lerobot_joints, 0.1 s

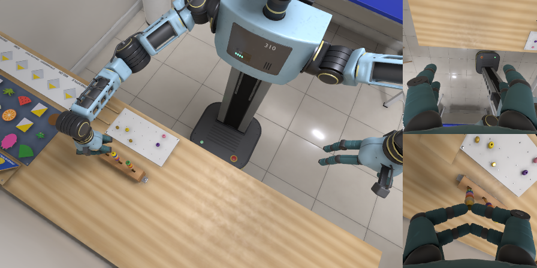R joints 64 31 -42 50 52 -99 -117, 604 -354 170, -1 0 -100, -54 84 1, 4, tips 19 -10 109, 19 10 110, -19 6 108, -19 -6 108. L joints 164 53 -137 89 128 -110 116, 405 341 518, 0 0 -100, 0 -100 0, 112, tips 19 66 131, 19 -66 131, -19 -66 131, -19 66 131. Torso joints 770. Base. Camera 716 68 1078, -36 -12 -93, -47 88 6
{"right_j1.pos": 64.2, "right_j2.pos": 31.4, "right_j3.pos": -42.1, "right_j4.pos": 49.5, "right_j5.pos": 51.6, "right_j6.pos": -98.9, "right_j7.pos": -117.3, "right_grip.pos": 3, "right_thumb_x.pos": 18.6, "right_thumb_y.pos": -10.2, "right_thumb_z.pos": 109.4, "right_index_x.pos": 18.6, "right_index_y.pos": 9.7, "right_index_z.pos": 109.8, "right_middle_x.pos": -18.6, "right_middle_y.pos": 5.7, "right_middle_z.pos": 107.8, "right_ring_x.pos": -18.6, "right_ring_y.pos": -5.9, "right_ring_z.pos": 107.6, "left_j1.pos": 164.4, "left_j2.pos": 52.6, "left_j3.pos": -136.6, "left_j4.pos": 89.2, "left_j5.pos": 128.1, "left_j6.pos": -109.7, "left_j7.pos": 115.7, "left_grip.pos": 100, "left_thumb_x.pos": 18.6, "left_thumb_y.pos": 66.1, "left_thumb_z.pos": 131.0, "left_index_x.pos": 18.6, "left_index_y.pos": -66.1, "left_index_z.pos": 131.0, "left_middle_x.pos": -18.6, "left_middle_y.pos": -66.1, "left_middle_z.pos": 131.0, "left_ring_x.pos": -18.6, "left_ring_y.pos": 66.1, "left_ring_z.pos": 131.0, "t1.pos": 770.4, "forward.pos": 0.0, "left.pos": 0.0, "turn_left.pos": 0.0}

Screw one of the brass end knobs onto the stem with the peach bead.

{"right_j1.pos": 64.4, "right_j2.pos": 29.7, "right_j3.pos": -38.1, "right_j4.pos": 45.8, "right_j5.pos": 47.6, "right_j6.pos": -98.8, "right_j7.pos": -86.8, "right_grip.pos": 0, "right_thumb_x.pos": 18.6, "right_thumb_y.pos": -5.4, "right_thumb_z.pos": 106.5, "right_index_x.pos": 18.6, "right_index_y.pos": 2.7, "right_index_z.pos": 104.8, "right_middle_x.pos": -18.6, "right_middle_y.pos": 3.0, "right_middle_z.pos": 105.6, "right_ring_x.pos": -18.6, "right_ring_y.pos": -3.2, "right_ring_z.pos": 105.4, "left_j1.pos": 164.5, "left_j2.pos": 52.6, "left_j3.pos": -136.6, "left_j4.pos": 89.2, "left_j5.pos": 128.2, "left_j6.pos": -109.7, "left_j7.pos": 115.7, "left_grip.pos": 100, "left_thumb_x.pos": 18.6, "left_thumb_y.pos": 66.1, "left_thumb_z.pos": 131.0, "left_index_x.pos": 18.6, "left_index_y.pos": -66.1, "left_index_z.pos": 131.0, "left_middle_x.pos": -18.6, "left_middle_y.pos": -66.1, "left_middle_z.pos": 131.0, "left_ring_x.pos": -18.6, "left_ring_y.pos": 66.1, "left_ring_z.pos": 131.0, "t1.pos": 770.3, "forward.pos": -0.1, "left.pos": 0.0, "turn_left.pos": 0.0}
